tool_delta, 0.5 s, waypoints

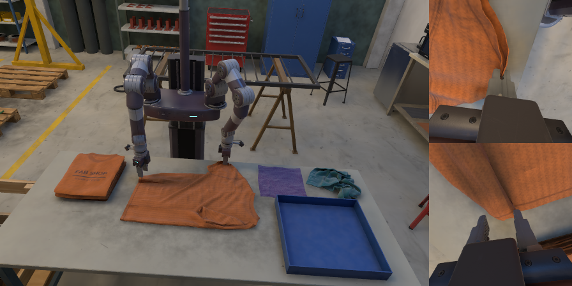R -343 1066 1185, -1 100 0, -30 0 -96, 43. L 118 1106 1345, 0 100 0, 5 0 100, 4. Base. Camera 1952, 3 58 81, 100 -5 0

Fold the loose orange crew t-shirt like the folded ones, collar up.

R498495509500500477497 L500500499500500500502 B500500500
